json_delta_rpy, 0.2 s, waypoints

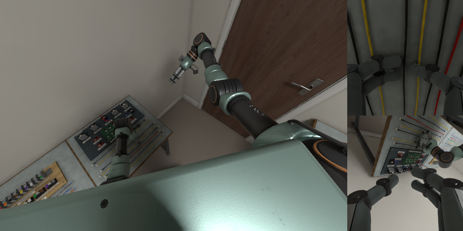R 640 -130 329, -18 68 -71, -81 30 50, 19, tips 0 -19 145, 12 17 146, -12 17 146. L 449 190 13, -1 0 -100, -84 -55 0, 10, tips 0 14 129, 12 -13 131, -12 -13 130. Base. Camera 122 -16 812, 49 -11 -86, -22 -98 0

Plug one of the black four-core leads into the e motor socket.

{"right": {"position": {"x": -0.8, "y": 0.5, "z": 0.4}, "thumb": {"thumb_x": 0.0, "thumb_y": 0.2, "thumb_z": -0.1}, "index": {"index_x": 0.0, "index_y": 0.1, "index_z": 0.1}, "middle": {"middle_x": 0.0, "middle_y": -0.7, "middle_z": 0.2}}, "left": {"position": {"x": -1.0, "y": 0.2, "z": -13.9}, "rotation": {"roll": -0.1, "pitch": -0.4, "yaw": 0.0}, "thumb": {"thumb_x": 0.0, "thumb_y": -0.3, "thumb_z": 0.4}, "index": {"index_x": 0.0, "index_y": 0.2, "index_z": 0.3}, "middle": {"middle_x": 0.0, "middle_y": -0.4, "middle_z": -0.2}}}
